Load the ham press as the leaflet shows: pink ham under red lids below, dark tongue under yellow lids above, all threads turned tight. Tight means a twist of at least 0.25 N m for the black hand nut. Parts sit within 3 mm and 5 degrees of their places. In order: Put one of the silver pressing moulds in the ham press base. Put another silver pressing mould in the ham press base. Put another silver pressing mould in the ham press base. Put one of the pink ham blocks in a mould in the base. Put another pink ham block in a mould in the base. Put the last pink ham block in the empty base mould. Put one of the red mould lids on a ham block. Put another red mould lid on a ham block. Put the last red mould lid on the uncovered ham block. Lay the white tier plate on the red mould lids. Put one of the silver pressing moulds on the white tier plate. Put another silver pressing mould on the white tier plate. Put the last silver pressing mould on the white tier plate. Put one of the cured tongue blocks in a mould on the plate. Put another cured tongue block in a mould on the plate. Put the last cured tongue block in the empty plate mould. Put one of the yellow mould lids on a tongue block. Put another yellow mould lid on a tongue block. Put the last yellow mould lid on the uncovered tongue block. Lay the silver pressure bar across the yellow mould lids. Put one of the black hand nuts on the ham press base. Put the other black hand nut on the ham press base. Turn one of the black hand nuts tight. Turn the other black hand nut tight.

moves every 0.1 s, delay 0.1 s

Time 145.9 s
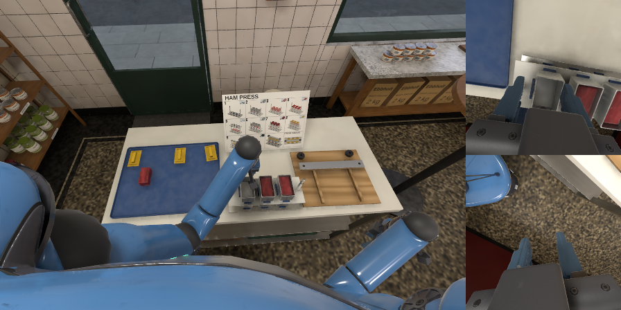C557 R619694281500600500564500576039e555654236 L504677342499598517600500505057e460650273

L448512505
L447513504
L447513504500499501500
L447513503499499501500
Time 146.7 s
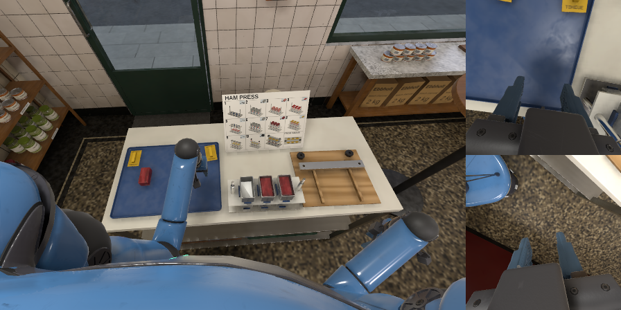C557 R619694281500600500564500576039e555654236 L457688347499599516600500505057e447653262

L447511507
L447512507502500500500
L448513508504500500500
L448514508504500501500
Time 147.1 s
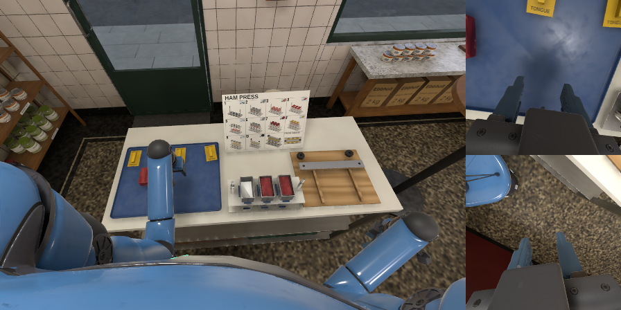C557 R619694281500600500564500576039e555654236 L433693350500599516600499506057e444653263

L448515508504500501500
L449516509504499501500
L450517509503499501500
L452518508502500502500
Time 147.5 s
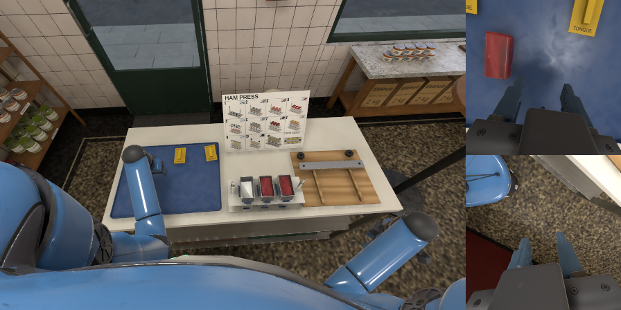C557 R619694281500600500564500576039e555654236 L410699353500597522600499506057e440653267

L459516507
L471511505
L483505503
hold
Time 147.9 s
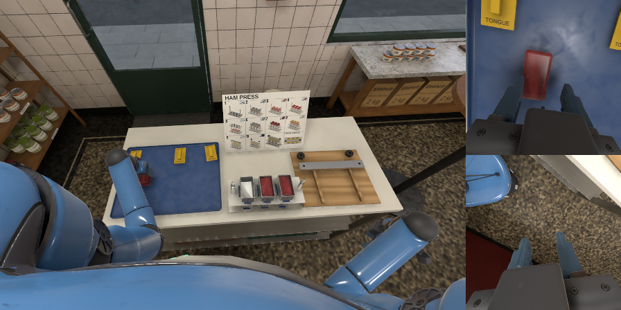C557 R619694281500600500564500576039e555654236 L393706356499597524600500506057e434651273

L499500500
hold
hold
L499506502500499500500
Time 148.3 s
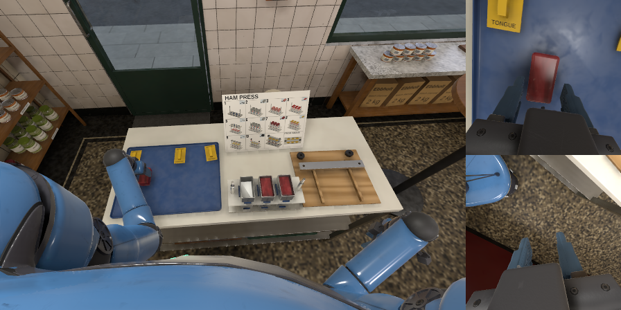C557 R619694281500600500564500576039e555654236 L391707356498597524600500506057e433651274

L498511504
L499512504500499500500
L500510503
L500506502
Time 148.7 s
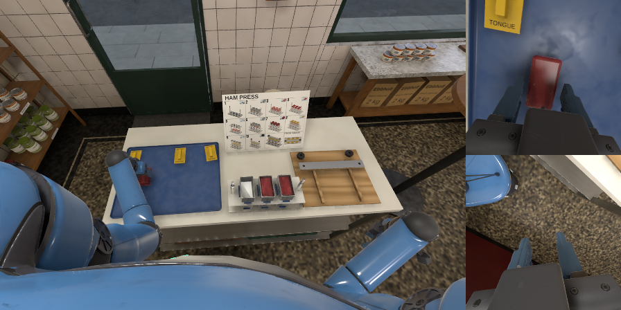C557 R619694281500600500564500576039e555654236 L390711357498597524600500507057e433650275

hold
hold
L500499499500500500477
hold
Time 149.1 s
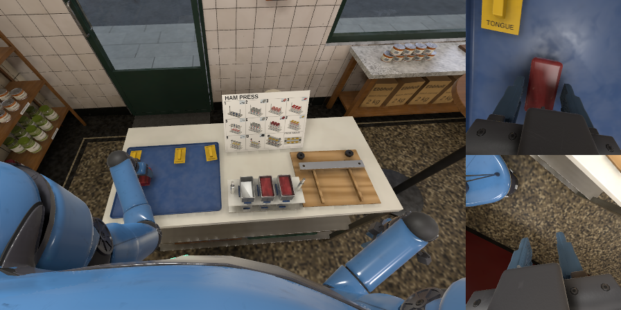C557 R619694281500600500564500576039e555654236 L390712358498597524600500507057e433650276

L500500500
hold
hold
hold
